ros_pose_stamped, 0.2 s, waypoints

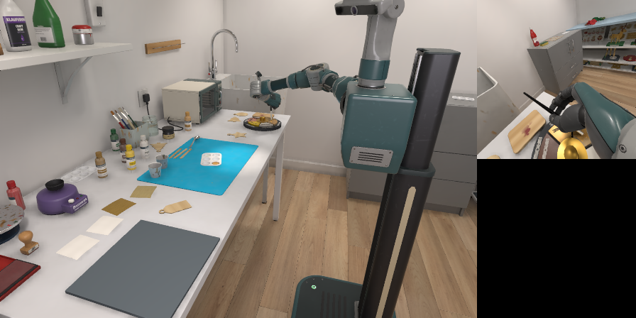R 475 -742 112, 29 -71 -64, -93 -37 0, 4, tips 15 37 124, 24 56 125, 6 56 125, -10 43 56, -22 42 51. Base. Camera 146 957 554, 26 -87 -41, -96 -29 1
pose: {position: {x: 0.4752, y: -0.7416, z: 0.1117}, orientation: {x: 0.749, y: -0.508, z: 0.352, w: 0.238}}
gripper: {position: 0.0036}
thumb: {thumb_x: 0.0149, thumb_y: 0.0375, thumb_z: 0.1243}
index: {index_x: 0.0242, index_y: 0.0565, index_z: 0.1245}
middle: {middle_x: 0.0055, middle_y: 0.0557, middle_z: 0.1251}
ring: {ring_x: -0.0099, ring_y: 0.0427, ring_z: 0.0561}
little: {little_x: -0.0219, little_y: 0.0416, little_z: 0.0507}
base: {forward: 0.0000, left: 0.0000, turn_left: 0.000}

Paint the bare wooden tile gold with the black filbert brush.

pose: {position: {x: 0.4745, y: -0.7306, z: 0.1182}, orientation: {x: 0.750, y: -0.508, z: 0.352, w: 0.234}}
gripper: {position: 0.0000}
thumb: {thumb_x: 0.0165, thumb_y: 0.0533, thumb_z: 0.1183}
index: {index_x: 0.0226, index_y: 0.0504, index_z: 0.1227}
middle: {middle_x: 0.0053, middle_y: 0.0478, middle_z: 0.1215}
ring: {ring_x: -0.0100, ring_y: 0.0429, ring_z: 0.0561}
little: {little_x: -0.0216, little_y: 0.0417, little_z: 0.0506}
base: {forward: 0.0001, left: -0.0006, turn_left: 0.000}
